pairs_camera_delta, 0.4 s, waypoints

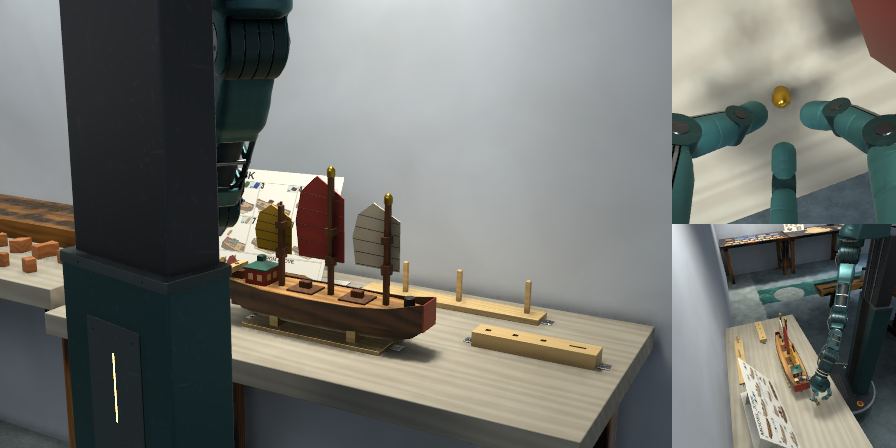R -326 138 1865, 0 97 24, 0 24 -97, 27, tips 0 -22 153, 19 11 153, -19 11 153. Base. Camera 1377, 0 -97 -24

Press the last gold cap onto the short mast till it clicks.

position x=+0 y=+41 z=+13 rotation rx=+0.3 ry=-0.4 rz=-0.4 grip=+1 thumb thumb_x=+0 thumb_y=+0 thumb_z=+0 index index_x=+0 index_y=+0 index_z=+0 middle middle_x=-1 middle_y=+0 middle_z=+0 | base forward=+0 left=+0 turn_left=+0.0
